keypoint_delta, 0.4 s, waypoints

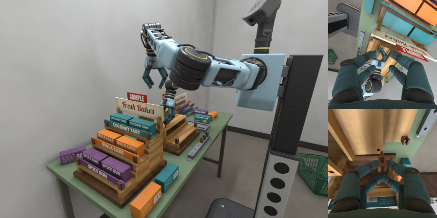R 3 363 890, -21 90 -39, 85 -4 -53, 11, tips 19 -14 130, 19 14 131, -19 5 127, -19 -5 127. L -36 125 761, 5 97 24, -98 0 18, 30, tips 19 23 131, 19 -23 131, -19 -23 131, -19 23 131. Base. Camera 532, 0 31 95, 100 0 0

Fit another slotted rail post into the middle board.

R493502501508500495489501506t500524488i500463476m500473481r500526482 L501500500495499501503499499t500500500i500499500m500500500r500501500 B500500500
